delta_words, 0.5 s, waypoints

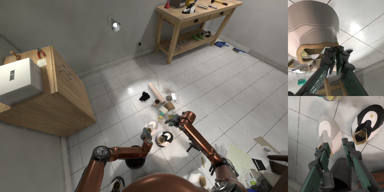R 227 894 266, -31 94 13, 85 34 -40, 32. L 14 1069 256, -5 76 65, -81 -41 41, 4. Head -17 57. Camera 1280, 0 84 54, 100 0 0

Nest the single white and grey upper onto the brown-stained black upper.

R right 0 tipaway 0 L right 161 down 2 near 62 cw 20 tipright 1 close 3 E501500
